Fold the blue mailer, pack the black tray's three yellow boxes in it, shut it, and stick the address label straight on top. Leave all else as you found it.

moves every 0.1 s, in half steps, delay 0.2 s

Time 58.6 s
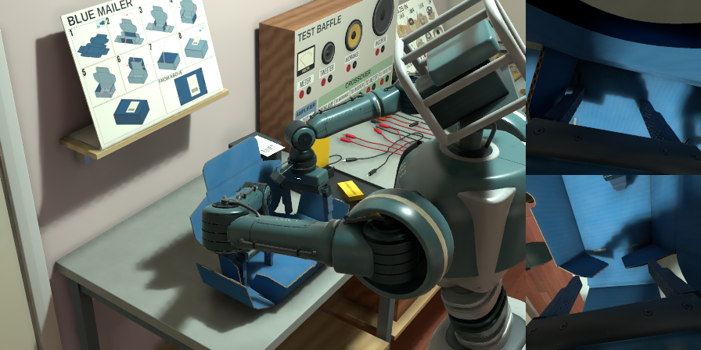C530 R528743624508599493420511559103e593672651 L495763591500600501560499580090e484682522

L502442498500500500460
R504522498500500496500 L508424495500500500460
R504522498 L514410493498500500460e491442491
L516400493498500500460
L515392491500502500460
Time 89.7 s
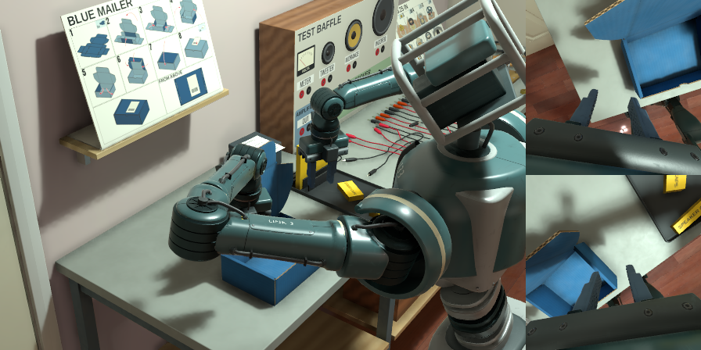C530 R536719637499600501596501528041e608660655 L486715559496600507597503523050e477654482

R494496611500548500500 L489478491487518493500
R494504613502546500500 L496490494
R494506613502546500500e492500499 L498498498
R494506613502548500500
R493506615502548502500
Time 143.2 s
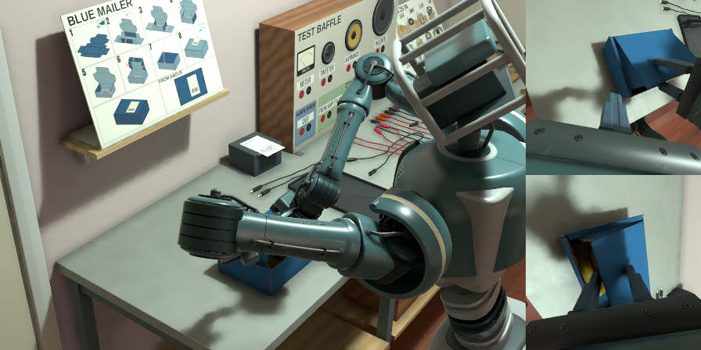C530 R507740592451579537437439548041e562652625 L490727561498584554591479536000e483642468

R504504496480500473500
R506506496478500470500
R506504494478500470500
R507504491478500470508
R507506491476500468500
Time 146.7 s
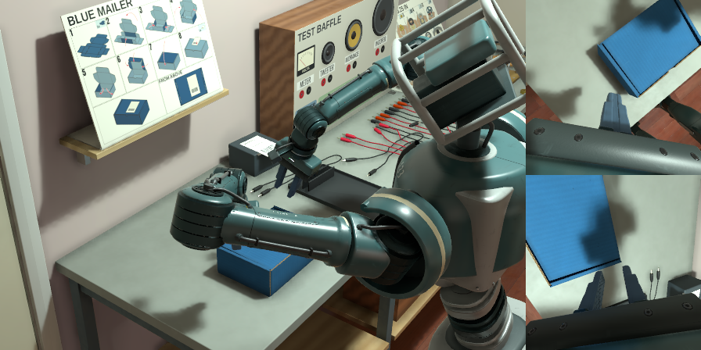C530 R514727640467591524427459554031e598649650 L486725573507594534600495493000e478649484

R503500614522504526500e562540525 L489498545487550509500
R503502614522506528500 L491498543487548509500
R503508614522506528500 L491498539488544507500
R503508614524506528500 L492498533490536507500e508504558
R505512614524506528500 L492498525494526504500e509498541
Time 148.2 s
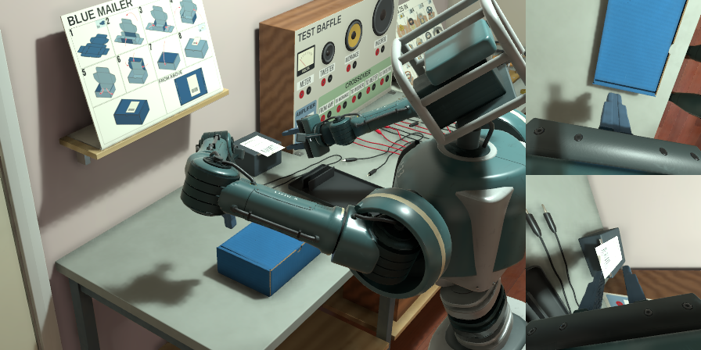C530 R518731706434543562469410529031e620675657 L482725588510598514580500441000e480652508

R489520513504500504500
R483534519505500508500
R480540526507500508500
R478542526507502508500
R476534526507502508500
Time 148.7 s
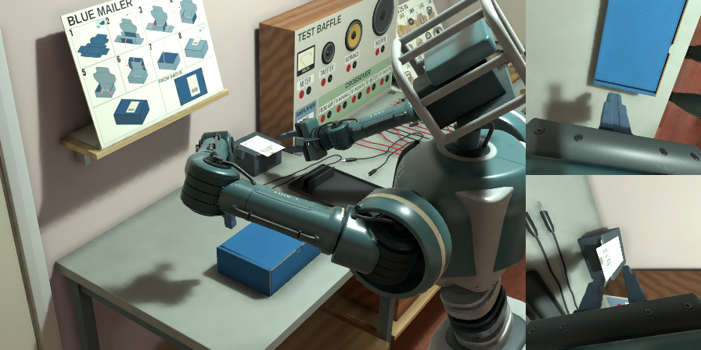C530 R515736709432539563472408527031e616682656 L482725588510598514580500441000e480652508

R478526522
R479516520
R481510517
R483508515
hold
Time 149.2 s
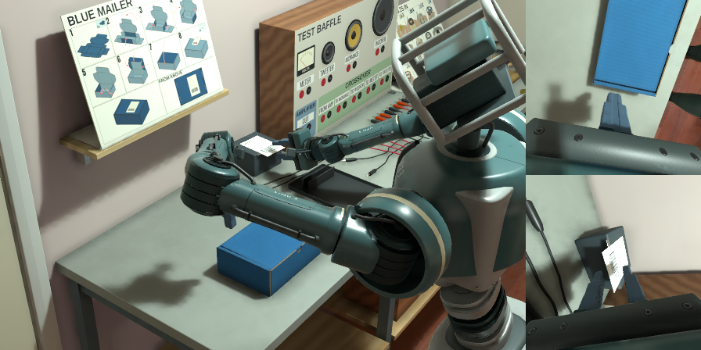C530 R510743715432534565475406524031e608690653 L482725588510598514580500441000e480652508

hold
R500500500
R500500500500500500470
hold
hold
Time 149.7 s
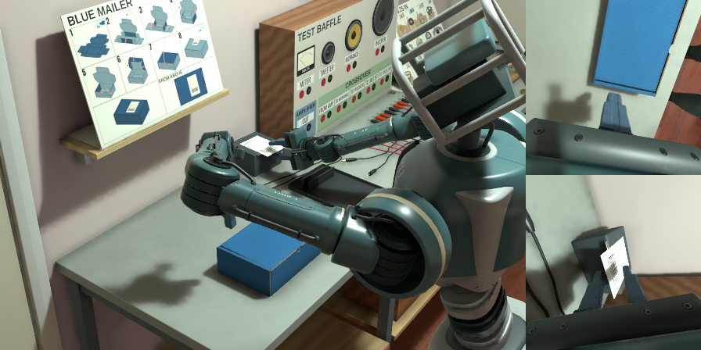C530 R508744717432534565475406524029e606691652 L482725588510598514580500441000e480652508

hold
hold
hold
R502506498
R504498498 L500500502
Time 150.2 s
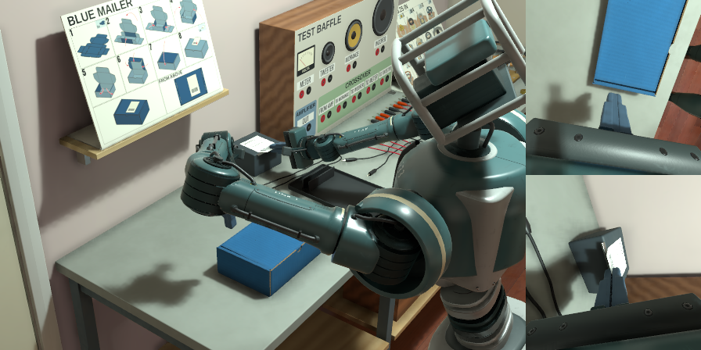C530 R508743717432533565476406523000e606691652 L482725588510598514581500441000e480652508

R504488498
R506476496e507472510
R508470493
R508460495
R509456491
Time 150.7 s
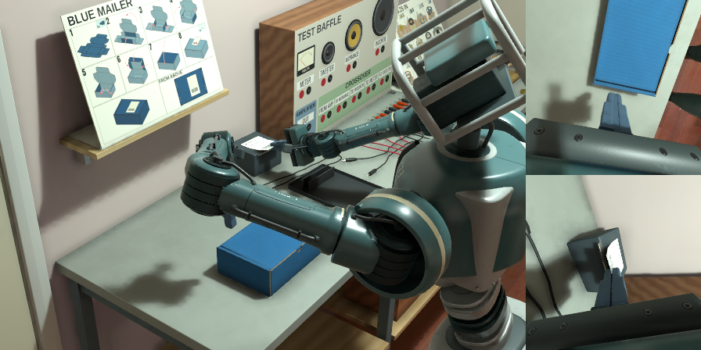C530 R509738716432534565475406523000e608686654 L482725588510598514580500441000e480652508

R513448491
R513450489
R509460491
R506476494
hold
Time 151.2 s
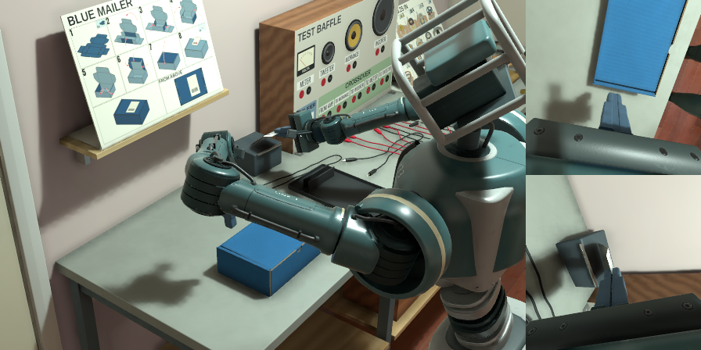C530 R511726713432534565475406523000e614678656 L482725588510598514580500441000e480652508

hold
hold
hold
R503498484500498500500
R507498465
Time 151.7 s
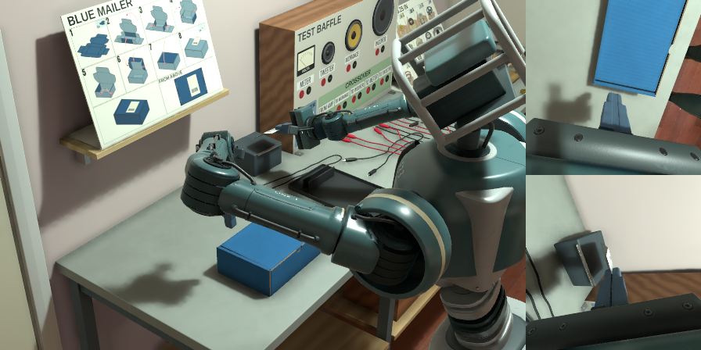C530 R512725713432534565475406524000e615677656 L482725588510598514580500441000e480652508

R513494437500496500500
R518494414500496498500e532486504
R521494400500494498500e530488502
R522494396500494500500e532490502
R522492394500494500500e526496500
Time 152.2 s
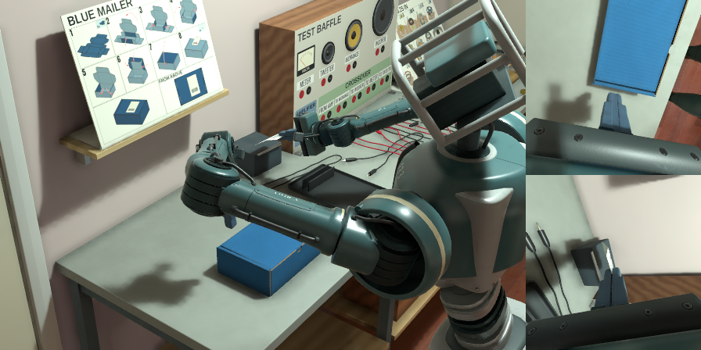C530 R515724693429534562474406522000e622675657 L482724588511598514581500441000e480652508

R522498392500494500500e522502500
R520492394500494500500
R522498392500494500500
R520496392500494500500
R520500392500494500500
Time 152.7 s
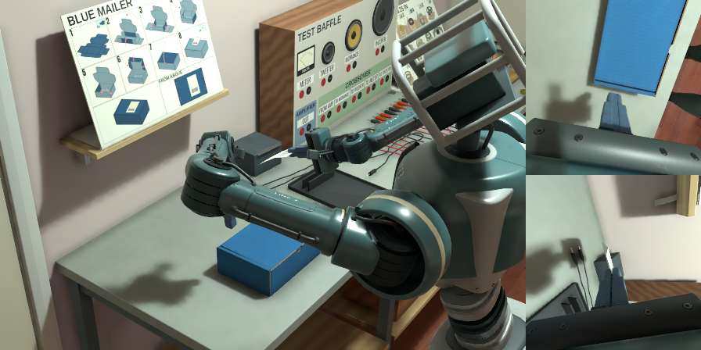C530 R520722668426534558473406521000e627675657 L482725588510598514580500441000e480652508

R520504394502494504500
R520508396507496508500e462526497
R520514398509500511500e448536496
R516516396511500513500
R510522397511500515500
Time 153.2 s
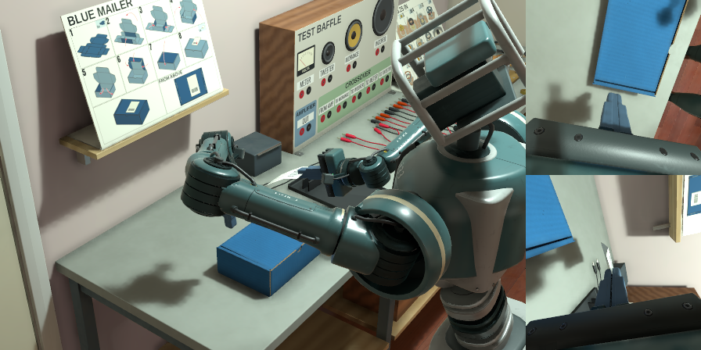C530 R526724638423527557479404516000e619681656 L482724588510598514581500441000e480652508

R502522398511500515500
R486524399511500513500e402570455
R467520404509500509500e401566443
R451516407507500510500e419572436
R448512418505500508500e443574434
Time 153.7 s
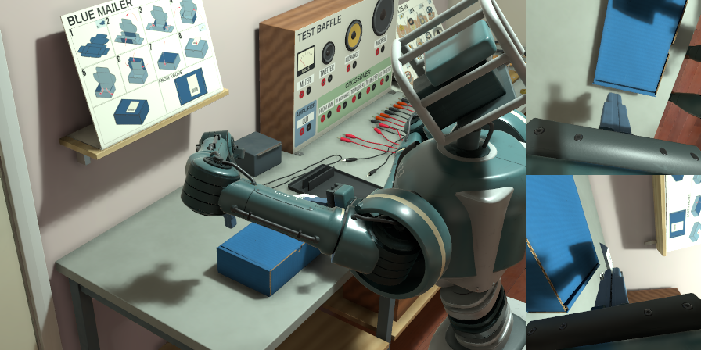C530 R523729614420514559489401508000e596699647 L482725588510598514580500441000e480652508

R457508439e470562446
R471506460502498502500e489544463
R487504481e499524480
R495502492
hold
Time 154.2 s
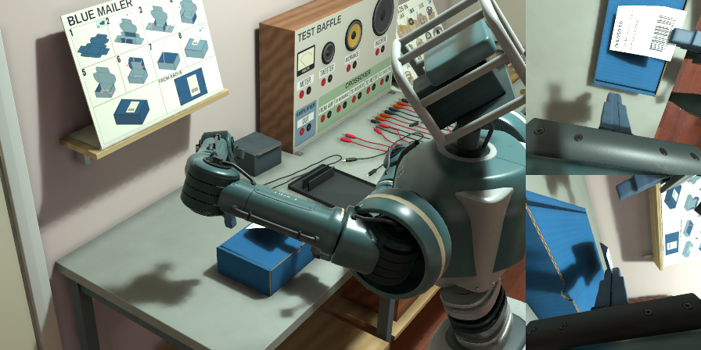C530 R514731600420509559493400505000e588713635 L482725588510598514580500441000e480652508

hold
R509498513500502500500e521508506 L509506513498500502500
R518502525e539514511 L518512531494500504500
R518518523e537516509 L536522555490500507500
R509534511e520514501 L548530575489500509500
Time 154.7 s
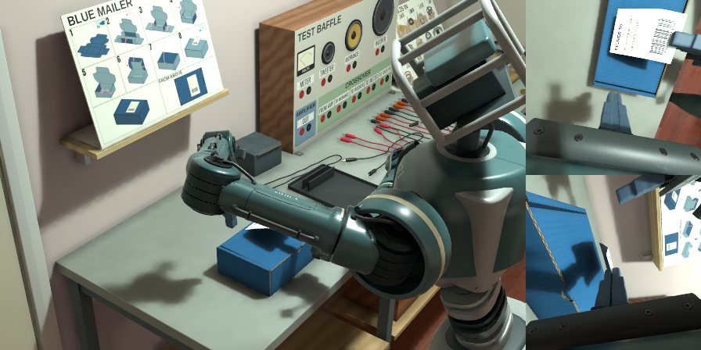C530 R515731602420509560493400505000e592714636 L484726591509599513580500441000e481652512

R504536504e510512493 L555536586487500509500
R504530500e506510494 L555536586487500509500
R502524498 L550536575491500509500
R502520498 L538538557494500506500
L523542536496500504500
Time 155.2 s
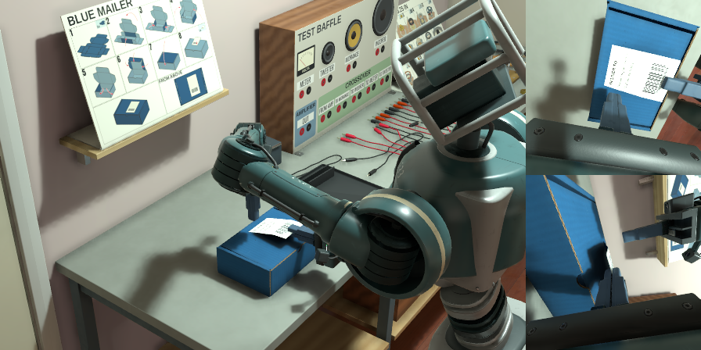C530 R517739604420509560493400505000e595717635 L498735612501600501580500441000e494658539

R500504500 L516544523
L507536512
R500500500 L502528504e506510506
L500524500
L500520500
